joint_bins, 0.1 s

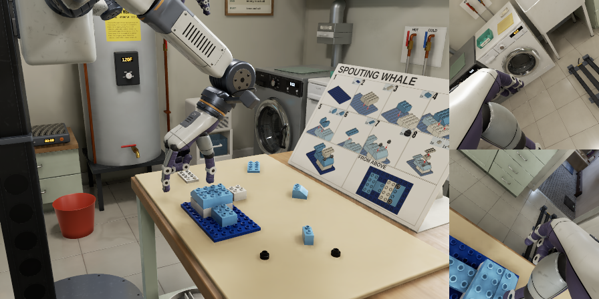R joints 33 100 -73 105 -88 87 6, 196 -565 79, 0 0 -100, -100 -1 0, 52, tips 15 1 125, 14 93 125, 6 43 73, -10 40 64, -22 40 57. L joints 82 53 -52 109 66 -97 46, 560 255 400, 0 0 -100, -100 0 0, 96, tips 15 12 123, 21 -106 124, 4 -106 125, -13 -107 122, -28 -104 102. Torso joints 785. Base. Camera -79 -1262 390, 43 85 -31, 89 -45 0

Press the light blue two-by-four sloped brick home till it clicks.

127 127 127 128 127 126 128 139 128 128 128 128 128 128 128 128 128 128 128 129 129 128 129 128 128 128 128 128 128 128 255 128 128 128 128 128 128 128 128 128 128 128 128 128 128 128 128 128 128 128
